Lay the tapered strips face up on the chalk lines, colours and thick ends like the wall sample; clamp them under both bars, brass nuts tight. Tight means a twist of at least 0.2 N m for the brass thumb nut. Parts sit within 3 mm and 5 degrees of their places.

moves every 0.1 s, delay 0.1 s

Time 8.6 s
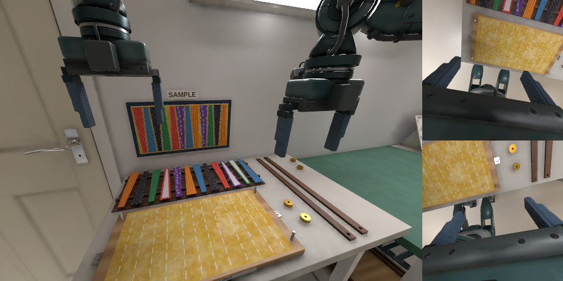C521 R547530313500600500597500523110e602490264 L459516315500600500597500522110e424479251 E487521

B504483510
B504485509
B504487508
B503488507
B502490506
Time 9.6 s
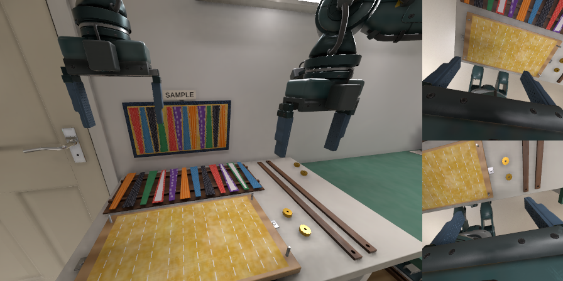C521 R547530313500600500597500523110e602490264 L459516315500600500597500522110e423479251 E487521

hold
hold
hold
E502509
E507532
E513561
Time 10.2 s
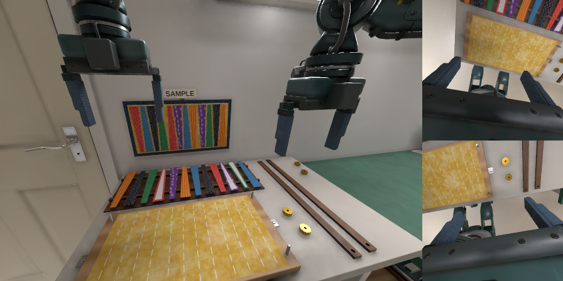C522 R547530313500600500598500522110e602490264 L460515315500600500598500522110e424479252 E487522

E518582
E518583
E513561
hold
hold
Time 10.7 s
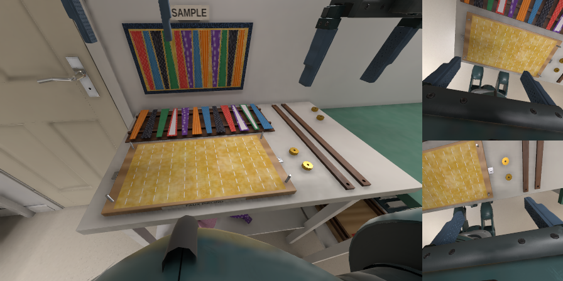C543 R554522311500600500599500514110e605481258 L467507321500600500599500514110e426470261 E492543

hold
hold
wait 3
R500497500e500497500 L500497500e500497500
R500490500e500490500 L500490500e500490500
R500482500e500482500 L500482500e500483500
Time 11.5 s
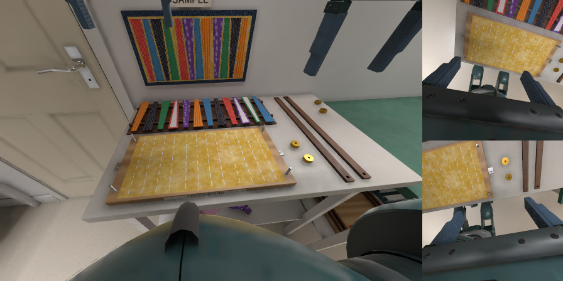C545 R554521311500600500599500514110e605481258 L467506321500600500599500514110e426470261 E492545

R500476500e499478500 L500476500e501479500
R500474500e499477500 L500474500e501478501
R500476500e499478500 L500476500e501479500
R500479500e500479500 L500479500e500480500
R500481500e500480500 L500481500e499480500
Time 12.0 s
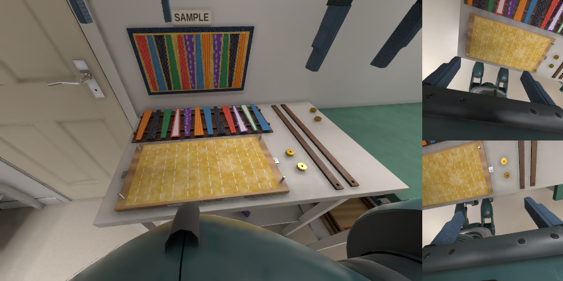C545 R555519311500600500599500514110e605482258 L467505321500600500599500514110e427471261 E492545

R500487500e502482500 L500487500e498480499
Re502490500 Le498488499
L500499500
R500500500
hold
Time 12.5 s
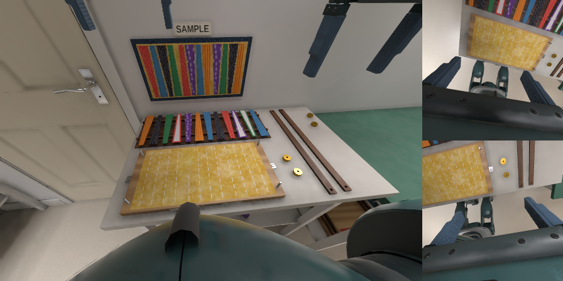C545 R555521311500600500599500514110e605481258 L467507321500600500599500514110e426470261 E492545

hold
L500500500
L499502501
L498508502499501501500
L495515505497502501500e491509512
L493522507496503501500e485515519
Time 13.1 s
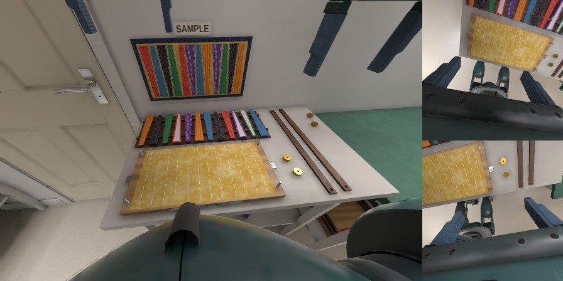C545 R554521311500600500599500514110e605481258 L466510322499600499599501512110e424472264 E492545

L491528509496503501500e483518522
L490533509496503502500e481523524
L489537509496504501500e478528526
L488541510497504500500e476533526
L487542511498504500500e474538525
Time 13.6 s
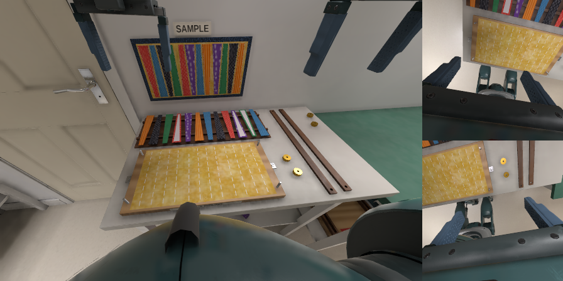C545 R554521311500600500599500514110e605481258 L461528327497600492600504505110e413485277 E492545

L486543511499503500500e474542522
L485541510500501499500e475543518
L484540509502500499500e475545514
L484537509503499498500e477544509
L484534508503498498500e479542505
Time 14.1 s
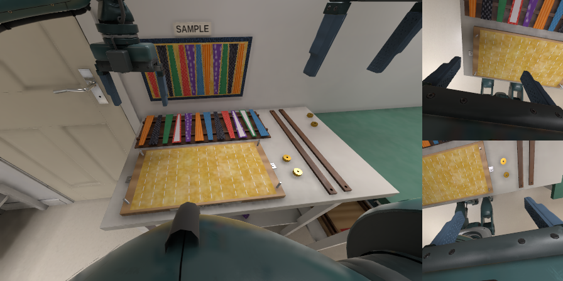C545 R554521311500600500599500514110e605481258 L452551333498600493600502503110e400509286 E492545

L484530507504497499500e482537502
L485526505504497499500e484532499
L487521504503497499500e488527498
L489516503502497500500e491520497
L492511502502497500500e494515498
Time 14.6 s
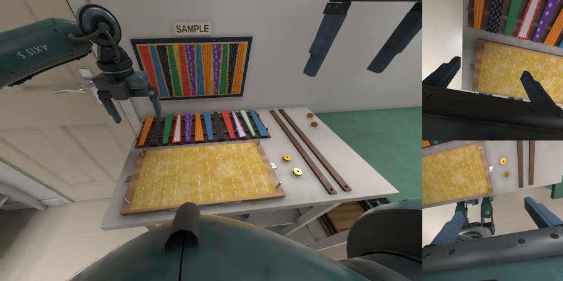C545 R554521311500600500599500514110e605481258 L445563336500600498600500509110e393523286 E492545

L496506501
hold
L500500500
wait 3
R501500500500501500500
R503500500500502501500
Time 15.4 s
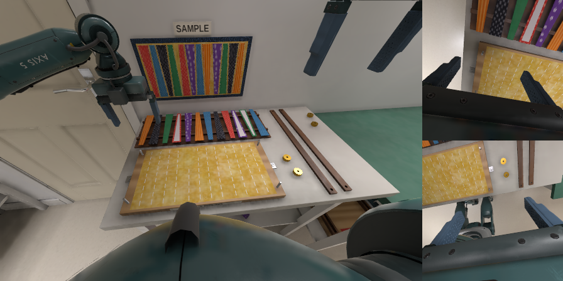C545 R554521311500600500599500514110e605481258 L444566336500600500599500511110e391527285 E492545

R506501500501504502500
R510502499501506503500e507504491
R513503498501508504500e509504487
R514504498501510504500e511507486
R516506498501511505500e512510486
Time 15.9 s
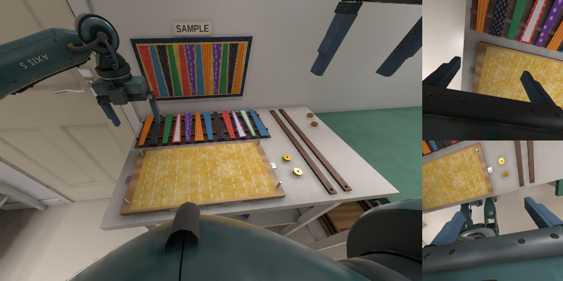C545 R559522311496600502600504505110e608483254 L444566336500600500599500511110e391528285 E492545

R517507498500512507500e514513484
R518509497500514509500e516516483
R517511496500515509500e517519482
R516514496499515510500e517521483
R513516496498514512500e517524484
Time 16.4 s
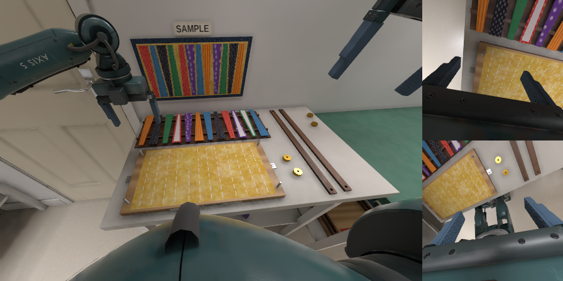C545 R568526309482598505596518481110e617491245 L444566336500600500599500511110e391527285 E492545

R509518496498514513500e517527486
R506520497497513513500e517530489
R503521499496511514500e517534494
R503522503496508514500e517540501
R504525510497504512500e516546511
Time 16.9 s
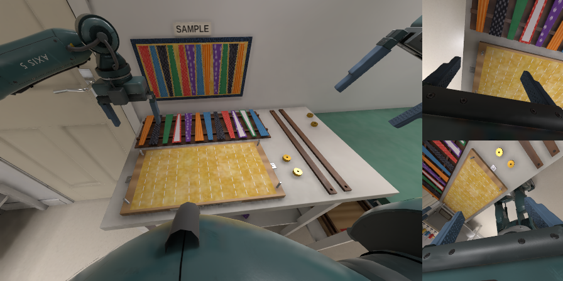C545 R572537308460591508581539457110e626507239 L444566336500600500599500511110e391528285 E492545

R503527517498500510500e513549522
R499528522498496508500e509548530
R491529524499493505500e504543538
R484528525499491502500
R477526525499490499500e491531547 Le500500499
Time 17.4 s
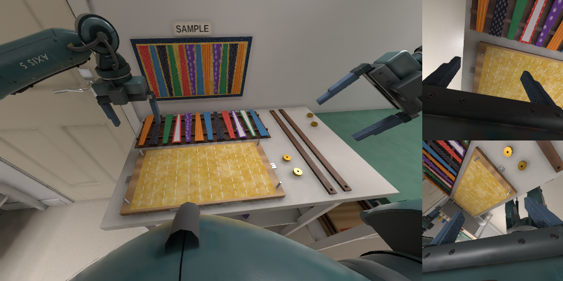C545 R571551317444583503574551457110e632532251 L444566336500600500599500511110e391527285 E492545

R472524524499489497500e487524548
R469520523501488494500e482514549
R468517522501488492500e478508548
R468513521502488490500e475503546
R470511519504488489500e474497541
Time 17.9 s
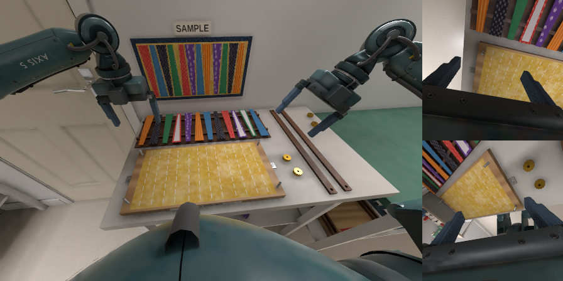C545 R556563330451587491585545473110e624543278 L444566336500600500599500511110e391527285 E492545

R472509517505488488500e473493537
R475506516505489487500e473488533
R478503515505490487500e472487530
R481500513506492487500e474486524 Le500499500
R483499512506493488500e476484520
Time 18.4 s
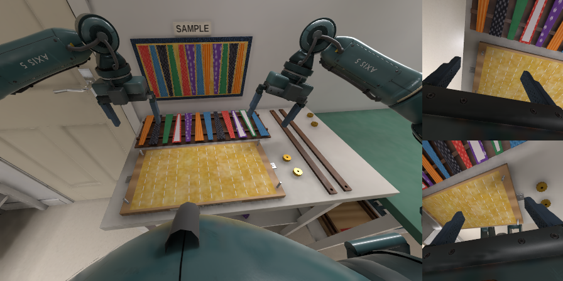C545 R541567339475596489597525496110e609539298 L444566336500600500599500511110e391527285 E492545

R486498510506494489500e479486516
R488498509505495491500e481488513
R491498507504496492500e484489510
R494498506503497494500e488492507
R496497504503498496500e491494505
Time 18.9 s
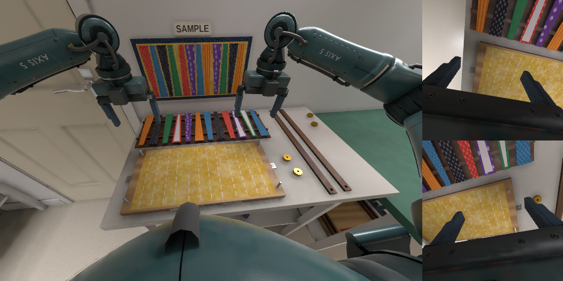C545 R534566345496600497600504508110e597531307 L444566336500600500599500511110e391527285 E492545

R498499502502499498500e496497502
hold
hold
R499501500500500500460 L500501501500500500460
R495505502500500500460e496496502 L499506505500500500460
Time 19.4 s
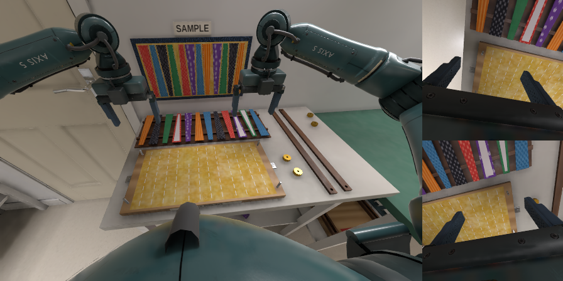C545 R533566346500600500599500511109e595530308 L444566336500600500599500511110e391527285 E492545

R488511507500500500460e492494504 L498513511500500500460
R476522515500500500460e480501511 L497527523500500500460
R465533522500500500460e467508517 L496540533501500501460
R460539525500499500460e461515518 L495543534501500501461
R460537524e457516517 L496536529
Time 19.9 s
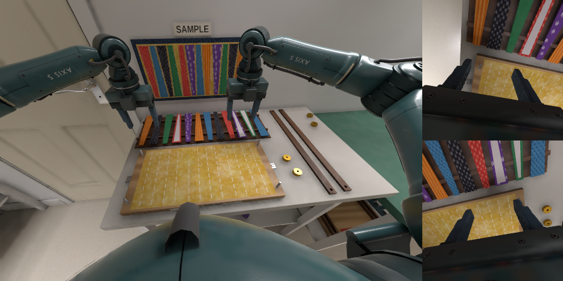C545 R523575352500600500599500511069e587530313 L442577346500600500599500511070e395532289 E492545

R469528518 L497521518
R480519512501500500500 L499509508
R490509506 L500502502
R497503502
hold
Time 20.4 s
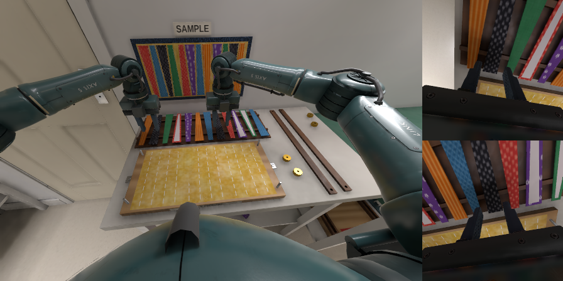C545 R509589360500600500599500512038e571536318 L441588354499600500599501511040e399537292 E492545

hold
R500509506 L499509506
R499518513 L499518513500499500500
R499525517 L499525517
R499526518501500500500 L499526517
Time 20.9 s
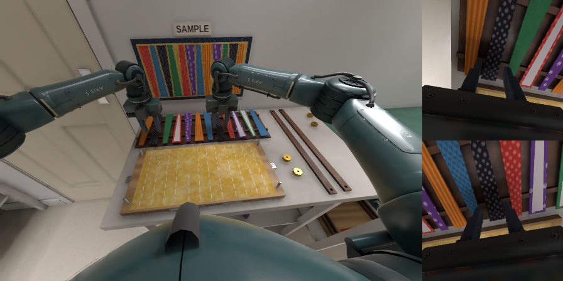C545 R509595365500600500599500512038e568539319 L441594359499600500599501512040e403540294 E492545

R499517512 L499518511
R499507505500500500490 L500506505501500499488
L500500501
hold
hold
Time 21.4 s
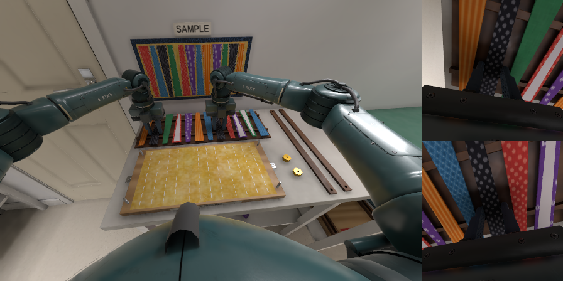C545 R508600368500600501599500512030e565542319 L441599362500600501599500512030e405542296 E492545

hold
R500500500501500500497 L500500500500500500497
R500499500 L500500500500500500497
R501494500 L500495500
R501487499500503500500 L500487499500497500500
R503477493500515500500 L503477493500485500500
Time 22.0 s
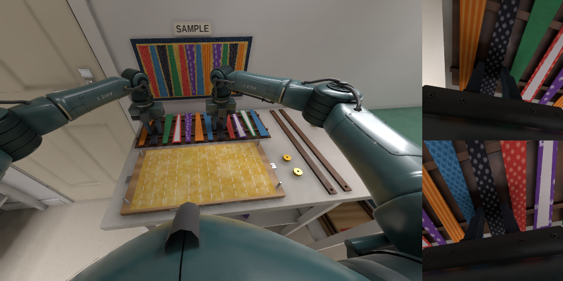C545 R508598368500600501599499511030e566541319 L441597362500600501599500512030e405542295 E492545

R506472486499529501500 L507472487500471500500
R510479480499542501500 L511479480499458500500
R513490477500551500500 L513489477499449500500
R513497476500555500500 L513497476500445500500
R513499475499556500500 L513499475500444500500
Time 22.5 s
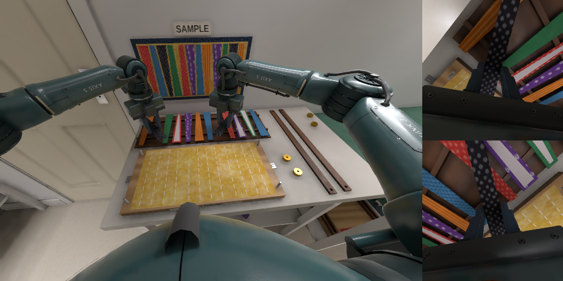C545 R514588358500600502577501436030e577536316 L446587351499600501560500580030e400537292 E492545

R513500475499556500500 L513500475499444499500
R513500475500556500500 L514501475499444499500
R513500475500557500500 L514501475499443500500
R514501474499559501500e522499490 L514500474500441500500
R514501474499559501500e520497490 L514500474500441500500
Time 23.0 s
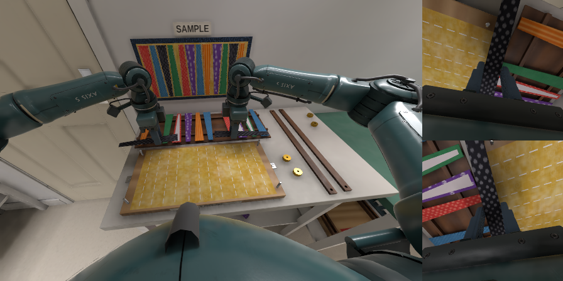C545 R521589344500600501481501402030e590537311 L454588337500600501459499591030e396538290 E492545

R514500474500558500500 L514500474499442500500
R513500475500557500500 L514500475499443499500
R513500475499557500500 L513500476500443500500
R512500478499551500500 L512500478500449500500
R509500483499540500500 L510500483500460500500
